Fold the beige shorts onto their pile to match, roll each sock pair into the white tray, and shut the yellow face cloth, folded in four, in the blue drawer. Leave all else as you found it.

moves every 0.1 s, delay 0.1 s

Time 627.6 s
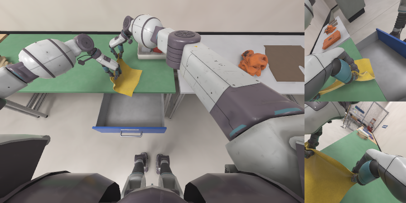C563 R435642425487599500401487501000t521546655i532565656m506564654e530565341 L433644376487599500401487501000t517449653i531433655m505433654e352573288 E500563

R511507498500500507500 L509504498500500508500
R511506498500500508500 L510505498500500508500
R513507499500500508500 L511507497500500508500
R513509498500500508500 L511507497500500508500
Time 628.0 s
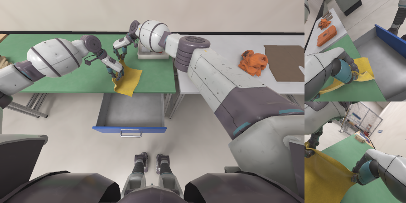C563 R439644424477597500403477501000t522546655i532565656m506564654e540571341 L436646376476597500403476501000t517449653i531433655m505433654e355574293 E500563

R514509498500500507500 L511507497500500508500e508499512
R514510497500500507500t504539483 L512507497500500508500
R514510497500500508500 L512509497501500508500
R515512497500500508500 L512510497501500508500
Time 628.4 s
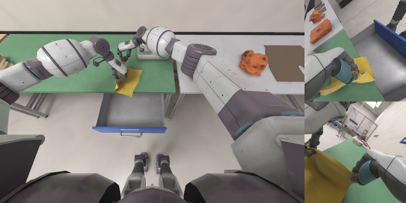C563 R444648423468595501405468501000t522546655i532566656m506564654e549577339 L440649374465594500406465501000t517449653i531433655m505433654e359574297 E500563

R515512497500500508500 L512510497500500508500
R514512497500500507500 L512510498500500508500
R514512498500500507500 L512512497500500508500
R514513498500500507500 L512511497500500508500
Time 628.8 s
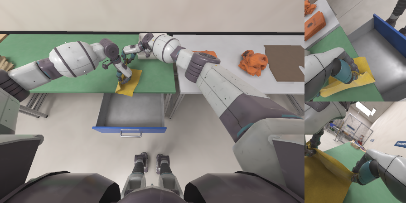C563 R450653422458591501409458501000t522546655i532566656m506564654e556585336 L445654373455589500411455501000t517449653i531433655m505433654e364576303 E500563

R513513497500500507500 L511510497500500508500
R513513497500500507500 L511510497500500507500
R513513498500500506500 L510510498500500507500
R512513499500500506500 L510510498500500507500
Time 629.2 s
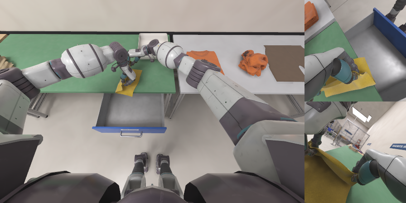C563 R455658421449586501414449501000t522546654i532566656m506564654e559592333 L449658372445584500416445500000t517449653i531433655m505433654e370578308 E500563

R511512498500500505500 L509509498501501506500
R511512498500500505500m501489495 L509509498501501506500
R510510498500500505500 L508508498500500506500
R508510498499500504500 L508507498500500505500
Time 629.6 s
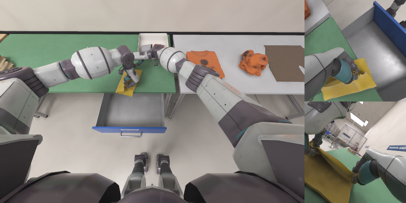C563 R460662420442582501418442501000t522546654i532566656m506564654e560596330 L452661372438578501422438501000t517449653i531433655m505433654e375581312 E500563

R508509500500500503500 L507507499500500504500
R506508500500500503500i496472487 L505506499500500504500
R504506499 L503504499
hold
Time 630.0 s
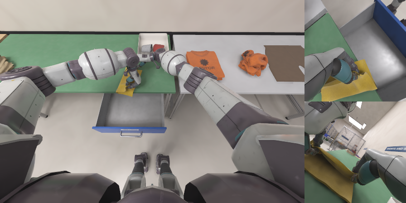C563 R462666419438579501421438501000t521546654i532566656m506564654e558599329 L455664371433574501426433501000t517450653i531434655m505433654e380582315 E500563

hold
hold
hold
hold
R502500500500501500500 L500500500500502500500
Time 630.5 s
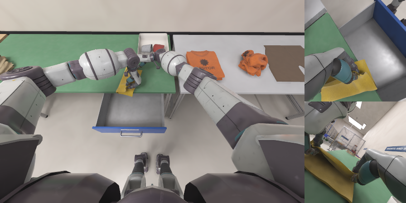C563 R463666419439579501421439501000t521546654i531566656m506564654e558599329 L455664371433574501426433500000t517450653i531434655m505433654e381583315 E500563

R503501498500503500500 L499501499500503500500
R505502497500505500500 L499501498500504500500
R506501496500505500500 L498501497500505500500
R507501496501506501500 L498501497500506500500
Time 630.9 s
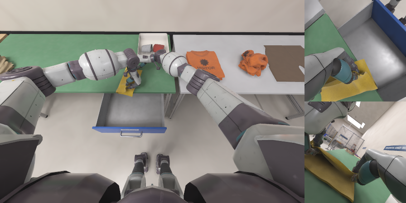C563 R464667419439579503421439504000t521546654i531566656m506564654e563601327 L455664371433575503426433503000t517450653i531433655m505433654e380583314 E500563

R507502496501507501500 L498502497500506500500e497496500
R508503495500507501500e526507490 L498502497500507500500
R508501495500507500500e524505491 L498501498500507500500
R508502496500506500500e521506490 L498501497500507500500
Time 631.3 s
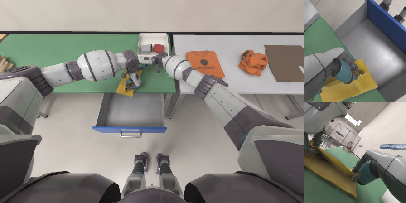C563 R466667417439579508422438511000t521546654i531566656m506564654e574605323 L454665370434575509426433510000t518450653i531433655m505433654e379581314 E500563

R507503495500506501500e519508490 L498503496500506500500
R507503496500506501500e518507490 L497502497500506500500
R506500497501506500500 L498500499500506500500
R505501497500505500500 L498501499500505501500
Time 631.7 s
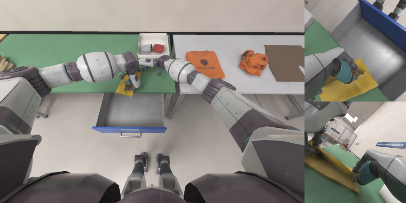C563 R469668415440579514423438518000t521546654i531566656m506564654e582607319 L453666369435575515427433517000t518450653i531433655m505433654e377581313 E500563

R504503496500504500500 L498502498500504501500i498523490
R502500499t503529488i498481492m501494496 L498500499t506477490i498516493m501507496
R499498501t502510495i498497497m500504498 L498498500t505495498i499502498m501498499
R497498501t500496499i498510500m500510500 L498498500t504507500i500493499m501492500
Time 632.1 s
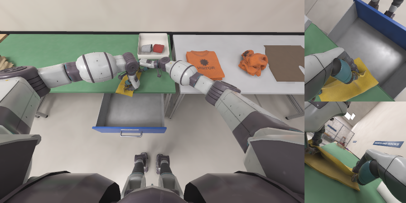C563 R471668414441579517424439522000t521546654i532566656m506564655e587608316 L452666369436574519429433521000t517450653i530433655m505433654e377581313 E500563

R497499501t500503499i497499498m500500501 L497498500t505502501i500499500m501499500
R498498501t500499500i499501499m500500501 L498498501t505505501i500498500m501499500
R498498500t500498500i500501499m500501500 L498498501t503505501i500498500m500498500
R498499500t500492500i500507499m500507499 L498498501t502509500i499492500m500493500
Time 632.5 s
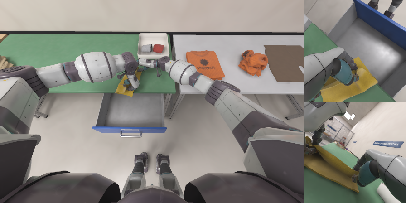C563 R470668415441579517424439522001t521547653i530569655m506569655e586608317 L451665369436574519429433521005t521454653i530429655m506429655e376580313 E500563

R497499500t500498500i500502500m500502500 L498498500t500503500i499497500m500498500
R497498501t500497500i500503500m500503500 L498498501t499502500i499495500m500496500
R498498501t500495500i500504500m500505500 L498498501t499503500i500493500m500494500
Rt500491500i500508500m500509500 Lt499506500i500490500m500490500
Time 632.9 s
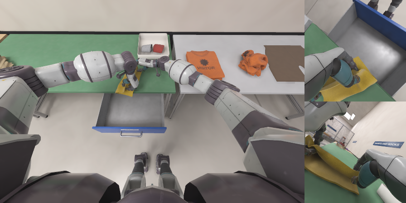C563 R469667415441579517424438522010t521543653i530574654m506573654e585608317 L450664369436574519429433521017t522460653i529424654m506424655e376580312 E500563

Li500492500
Lm500495499
Lm500498499
Li501500500m500500499
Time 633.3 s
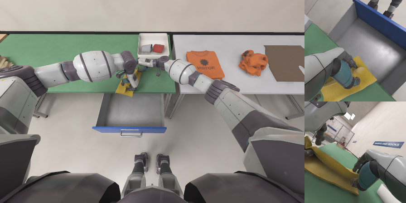C563 R469667415441579517424439522027t521534653i530581654m506582654e585608318 L450664370436574519429433521032t521466653i529413654m506414654e375579312 E500563

Ri500501500 Li500502500m500502500
Lm501503500
Li500503500m501503501
Lm500503501
Li500502500
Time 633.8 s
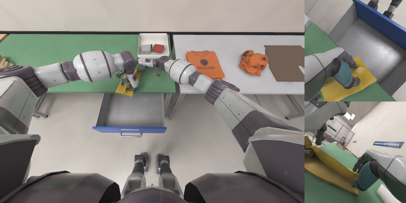C563 R469667415441579517424439522028t521534653i530582654m506582654e585608318 L450664370436574519429433521030t521466653i530416654m506416654e375579312 E500563

Li500502500m500502500
hold
Rt500498500i500501500m500502500 Lt500501500i500500501m500500499
R502500499t500497500i500503500m500503500 L504500499t500503500i500497501m500497500
R504500498 L508500497i500497500
R507500498 L512500496i500497500m500497500
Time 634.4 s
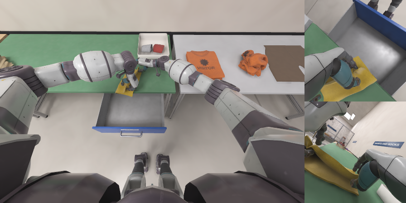C563 R469667415441579517424439522031t521532653i530584654m506584654e586608317 L451664370436574519429433521030t521467653i530417655m506417654e376579312 E500563

R508500498 L513499496t500499500m500499500
R509499497 L513498496t500502500i500496500m500497500
R510499497t500499500i500501500m500501500 L512498496500500499500i500497499
R510499497t500498500i500502500m500502500 L512498497499500498500i499497499
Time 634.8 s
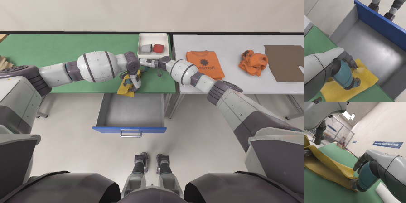C563 R472666414441579518424439522034t521531653i530585654m506585655e588608316 L456664368436574519429433521035t521469653i530414655m506414655e378581314 E500563

R510499497 L511497497499500497500
R510498497 L510496497499500496500
R511496497 L509495497499500496500m500500499
R510495497 L509494497499500496500i500501500
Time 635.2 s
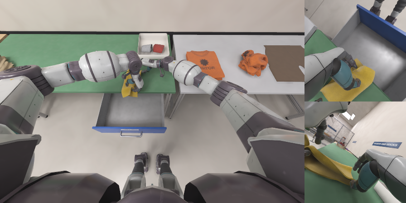C563 R476666413441579518424439522037t521529653i530587654m506587655e593607315 L461663366439577518426436521039t521471653i529411654m506412655e379581315 E500563

R509494497 L508494498499500497500
R508494498 L505494499499500497500m500501500
R508495498 L504494499499500497500i501501501
R506495498 L503495499499500497500
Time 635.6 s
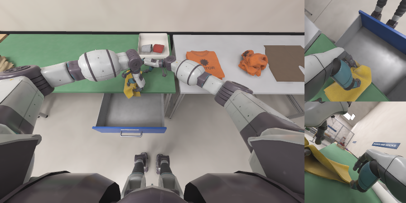C563 R481664412441579518424439522037t521529653i530587654m506587655e597606314 L464660365442580517423440522039t521471653i529412654m506412654e379581315 E500563

R505495498 L502496499499500498500i500502501
L501497500i500501500
Lm500501501
R500500500
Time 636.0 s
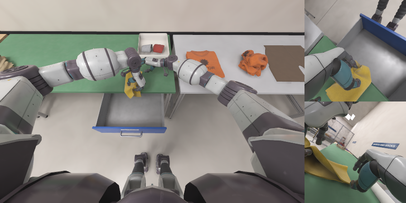C563 R483662411441579518424439522037t521529653i530587654m506587655e600605313 L465658365445582516422442523038t521471653i530413655m506412654e379581314 E500563

hold
Li500500499
hold
hold
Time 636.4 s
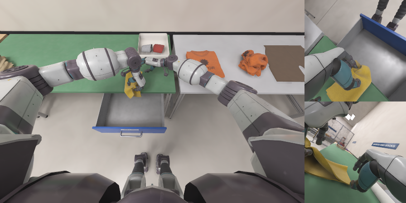C563 R483662411441579517424439522037t521529653i530587654m506587655e600605313 L465658365445582516422442523038t521471653i530413654m506413655e379581314 E500563

Li499500500m500500499
R499500500
R496499499499499498500
R493498499499498495500
R490497499499497492500
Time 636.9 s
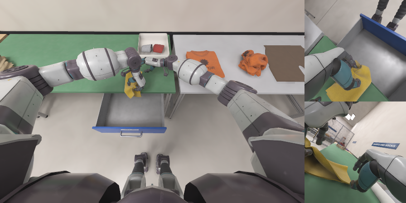C563 R482662411442579517424439522038t521529653i530587654m506587655e600604314 L465658365445582516422442523038t521471653i529413654m506413654e379581314 E500563

R489498498498496490500
R488498497497496489500 Li500500501
R487498497497496489500 Lm500499501
R486498497497495488500
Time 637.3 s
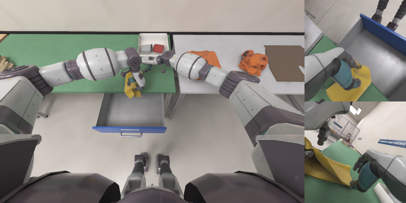C563 R478661410452587512416450520038t521529653i530587654m506587655e598594322 L465658365445582516422442523038t521471653i529413654m506413654e379581314 E500563

R485499496497495488500 Li501500500
R485498497498495487500
R486500496498495487500
R486501496498495487500
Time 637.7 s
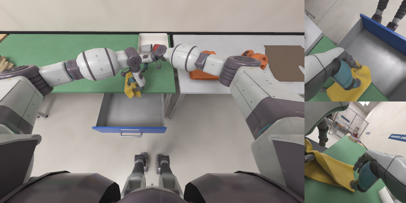C563 R473661408466594506407466515038t521529653i530587654m506587655e592582331 L465658365445582516422442523038t521471653i530413655m506412655e379581314 E500563

R487504495499494488500
R487507496499495488500
R488508496499495489500
R489509497499496489500
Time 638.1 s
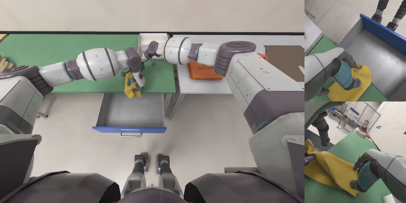C563 R468663406483598502402483508038t521529653i530587654m506587655e581572338 L465659365445582516422442523038t521471653i530413655m506412655e379581314 E500563

R491510497500496490500
R491508497500496492500
R493508497499497493500
R496508498
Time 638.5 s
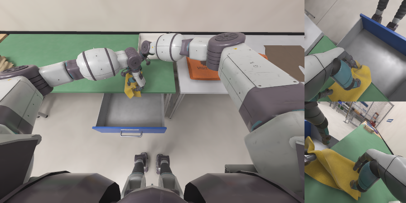C563 R464667405496600500400496502038t521529653i530587654m506587655e571568341 L465658365445582516422442523038t521471653i530413655m506412655e379581314 E500563

R499509499
R500509500 L500500500
R500507501
hold
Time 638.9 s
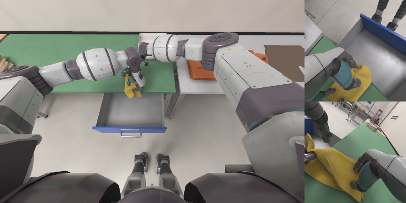C563 R463671404500600500400500501038t521529653i530587654m506587654e567569342 L465659365445582516422442523038t521471653i530413655m506412655e379581314 E500563

hold
hold
Rm500501500
Ri500500501
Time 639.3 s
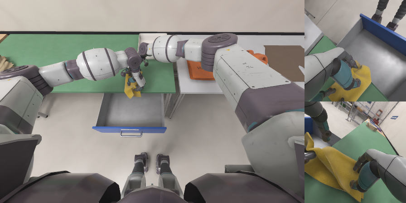C563 R463671405500600500400500501038t521529653i530587654m506587654e566569342 L465659365445582516422442523038t521471653i530413655m506412655e379581314 E500563

hold
Rt501500501 L499500501500500498500
R500503501m501501501 L499501501499499496500
R500503503 L498502501499499495500
R500503504 L497502502499498494500
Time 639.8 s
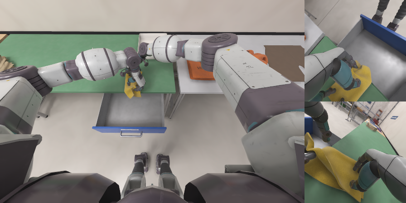C563 R463671405500600500400500501037t522529654i530587655m506587654e566569342 L465659365447583516420445523038t521471653i530413655m506412655e378581314 E500563

R501503504i500501500 L497502502499498493500
R501503505t499499500 L497503503498498493500
R501503505 L497503502498498492500
R500503505t498499499m499501500 L497503503498498492500e489499491
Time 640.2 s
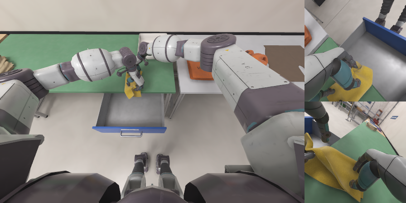C563 R463671406500600500400500501037t523529654i530587655m507587655e565570342 L464660366454588513415453522038t521471653i530413655m506412655e375582310 E500563

R500502506 L496503502499497491500m500501499
R500503506i500500499 L497503503499497491500
R501502506 L496504502498497490500i499500499
R500502506 L496504503498498490500
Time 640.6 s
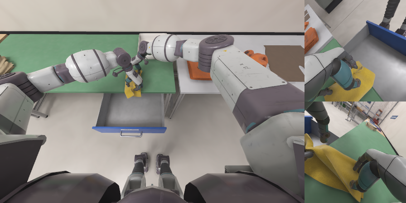C563 R463671408500600500400500501038t522529653i530587655m506587654e564571341 L463661366465593509409464519038t521471653i530413655m506413654e370582306 E500563

R501502507t499498500i500502500 L496504503498498491500
R500502506t500503500i500499500m500499500 L496504502498498491500
R501502506t500508499i500496500m500498500 L497504502498497491500
R501502505t501512498i500492499m500496499 L497504502498497491500
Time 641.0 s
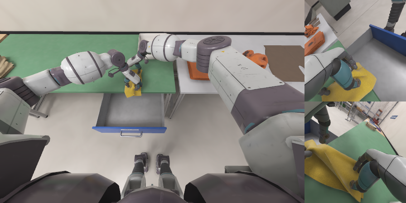C563 R463671410500600500400500501038t522529653i530588654m506587654e562571341 L463663367478597505404477517038t521471653i530413654m506413654e367584301 E500563

R500502505t500510498m500496499 L497504502498498491500i500499501
R500501505t500504500i500497500 L497503502499498492500
R500502505t499499501m500499501 L497504501499498493500
R500501504t499496501i500501501 L497503502499498493500
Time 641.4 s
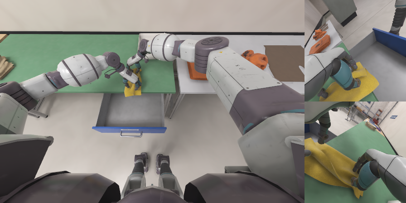C563 R463671412500600500400500501022t523540651i530581653m506583653e560572341 L462664368490599502402489514038t521471653i529412655m506413654e365586297 E500563

R500501504m500499501 L497503501499498494500
L498503502499498495500i500501500
R501502502t499498501 L499501502499499496500
hold
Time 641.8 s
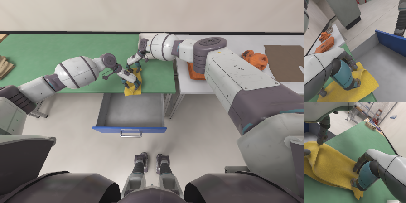C563 R463671414500600500400500501025t522536652i530581654m506582654e558572341 L461665368498600501401498511038t521471653i529412655m506413654e363588294 E500563

hold
hold
hold
hold
L500494500500499500500t500501500i500499500m500499501
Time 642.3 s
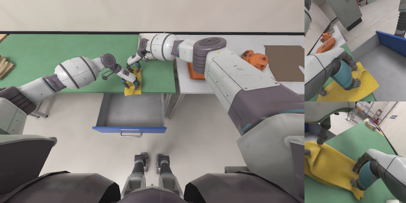C563 R463671414500600500400500501025t522536653i530581654m506581654e558572341 L461665368500600500401500511038t521471653i529413655m506413654e363588294 E500563

L500486500500498500500
L500480500500497500500m500499500
L500480500500496500500e493488499
R500502500 L500481499500495500500t500504500i500496500m500496500
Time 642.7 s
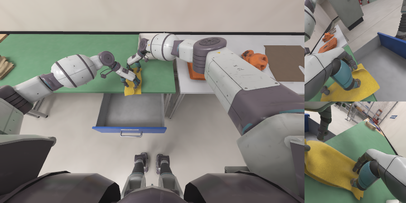C563 R463671414500600500400500501025t522536653i530581654m506581654e558572341 L461659368500600500400500508040t521472653i529412655m506412655e362586293 E500563

L500482499500494499500t500505500i500495500m500495500
L499485498500492497500
L499486498501490496500
L498487497501488495500
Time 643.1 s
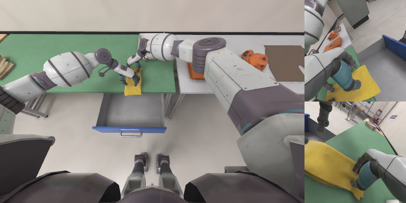C563 R463671414500600500400500501026t521535653i530581654m506581654e558573341 L461652368502600501400502498049t521476653i529408655m506407655e358583291 E500563

L498489496501488495500
L498490495501488495500
L498491494501488495500
L498492494501489496500
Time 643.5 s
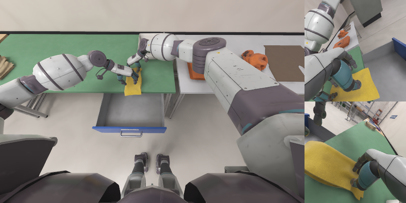C563 R463671414500600500400500501026t521535653i530581654m506581654e558573341 L461647366509600503402509481049t521477653i529407655m506407655e353581285 E500563

L498494493500489496500
L497496494501490496500
L498497494501491496500
L498499494501492497500
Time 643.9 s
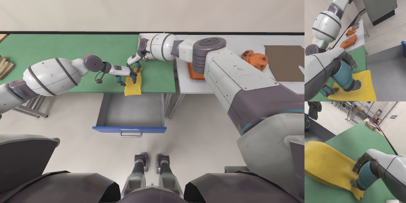C563 R463671414500600500400500501026t521535653i530581654m506581654e558573341 L460645363513599506407514466049t521477653i529407655m506407655e348578278 E500563

L498499495501494497500
L499500497500497498500
hold
hold
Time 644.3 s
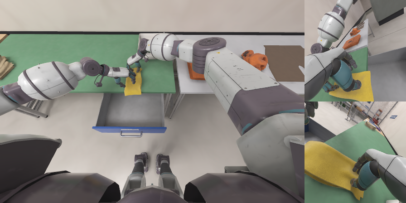C563 R463671414500600500400500501026t521535653i530581654m506581654e558573341 L459645362516598507410518459049t521477653i529407655m506407655e345577274 E500563

hold
Le499496502
Le498491504
Le498488505
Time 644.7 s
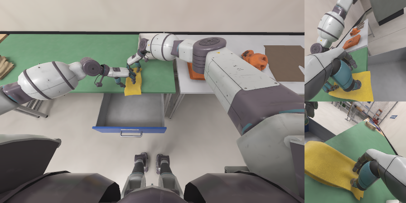C563 R463671414500600500400500501026t521535653i530581654m506581654e558572341 L460645362516598507410518460049t521477653i529407655m506407655e345577274 E500563

Le498487506
Le498486506
Le498486506
Le498486506
